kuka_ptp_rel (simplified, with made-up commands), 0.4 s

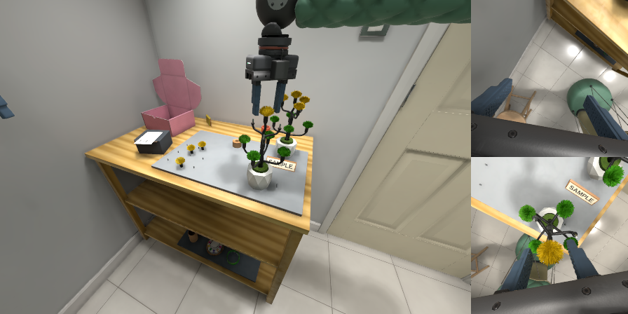R joints 131 39 -101 118 -55 89 56, 568 -72 282, 0 0 -100, 35 -94 0, 52. L joints 20 110 -1 110 115 -102 18, 519 632 283, 0 0 -100, 0 -100 0, 110. Torso joints 444. Base. Head 1 35. Camera 146 5 420, 82 1 -57, 1 -100 0

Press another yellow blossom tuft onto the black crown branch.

R: PTP_REL {A1 -0.65, A2 -2.94, A3 -1.12, A4 -5.07, A5 -0.47, A6 0.12, A7 1.66}
L: PTP_REL {A1 -0.15, A2 -0.03, A3 0.03, A4 -0.03, A5 -0.04, A6 0.06, A7 -0.01}
